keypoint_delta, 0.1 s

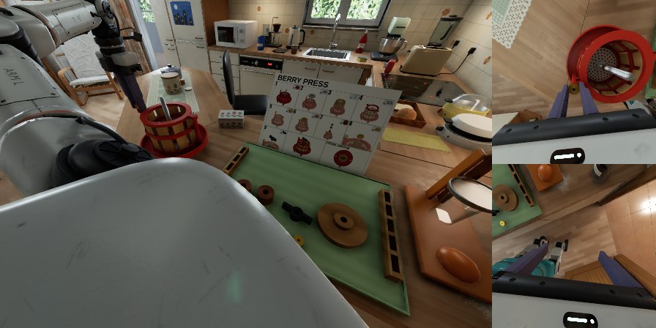R 369 124 -181, 0 100 0, 53 0 -85, 128. L -393 277 596, 0 100 0, 90 0 -44, 27. Base. Head 58 44. Camera 471, 0 69 72, 100 0 0

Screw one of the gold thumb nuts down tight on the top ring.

R500500500 L500500501482500492522500508 B500500500 E499500
